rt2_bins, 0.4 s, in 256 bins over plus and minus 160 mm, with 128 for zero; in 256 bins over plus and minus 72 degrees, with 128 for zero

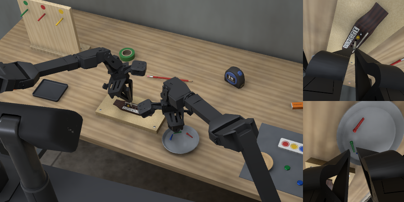R 405 -60 28, 0 0 -100, -89 -45 0, 14. L 463 116 67, 1 -34 -94, 99 15 -4, 6. Camera -628 -434 1314, 64 28 -72, 32 -94 -8

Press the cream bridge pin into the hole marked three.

0 128 128 128 128 128 128 200 128 128 120 129 130 128 255
